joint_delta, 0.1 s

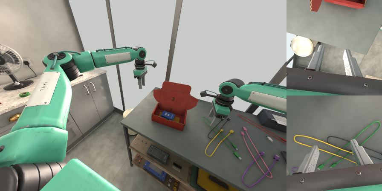R joints 105 32 -106 90 103 -82 -37, 638 -151 127, 0 0 -100, 100 4 0, 66. L joints 115 44 -109 82 111 -88 -54, 666 306 226, 1 -8 -100, -100 -3 0, 40. Torso joints 558. Base. Camera 136 39 547, 74 36 -57, 44 -90 0

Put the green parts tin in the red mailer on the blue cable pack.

R507578489532485494451500 B500500500
